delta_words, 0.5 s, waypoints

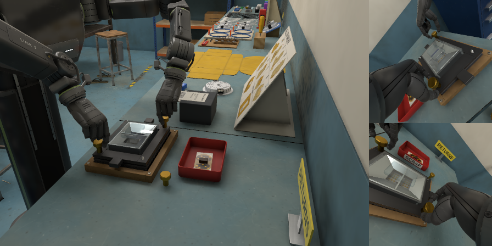R -226 396 643, -1 100 0, 84 1 -54, 17, tips 14 20 104, 12 61 105, 6 37 53, -8 36 47, -18 35 43. L -59 398 777, 2 100 1, 38 -2 93, 17, tips 12 -20 104, 12 -62 106, 5 -37 54, -9 -35 48, -18 -35 43. Base. Camera 473, 0 47 88, 100 1 0

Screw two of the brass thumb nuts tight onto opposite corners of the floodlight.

R left 1 down 1 near 2 ccw 45 tipright 1 open 5t498496500i500503499m500499509r500498507l500499504 L left 3 up 1 near 1 tipnear 1 ccw 45 tipleft 1 open 5t500504500i501499499m500501509r500501506l501502504 B500500500
